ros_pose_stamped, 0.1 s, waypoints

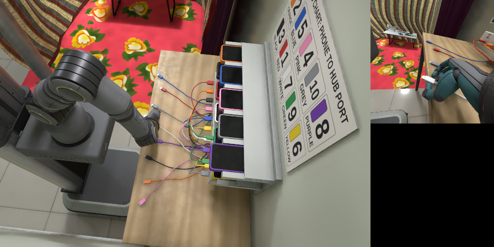R 295 118 -3, -43 26 -87, 49 87 2, 10, tips 15 23 90, 15 55 91, 6 36 62. Base. Camera 459 -325 832, -1 46 -89, 99 10 4
pose: {position: {x: 0.2947, y: 0.1180, z: -0.0028}, orientation: {x: -0.245, y: -0.934, z: -0.075, w: 0.247}}
gripper: {position: 0.0104}
thumb: {thumb_x: 0.0147, thumb_y: 0.0227, thumb_z: 0.0904}
index: {index_x: 0.0146, index_y: 0.0549, index_z: 0.0907}
middle: {middle_x: 0.0056, middle_y: 0.0365, middle_z: 0.0618}
base: {forward: 0.0000, left: 0.0000, turn_left: 0.000}

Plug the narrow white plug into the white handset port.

pose: {position: {x: 0.2947, y: 0.1180, z: -0.0032}, orientation: {x: -0.245, y: -0.934, z: -0.074, w: 0.248}}
gripper: {position: 0.0043}
thumb: {thumb_x: 0.0138, thumb_y: 0.0271, thumb_z: 0.0903}
index: {index_x: 0.0147, index_y: 0.0503, index_z: 0.0916}
middle: {middle_x: 0.0056, middle_y: 0.0365, middle_z: 0.0622}
base: {forward: 0.0009, left: 0.0003, turn_left: 0.000}
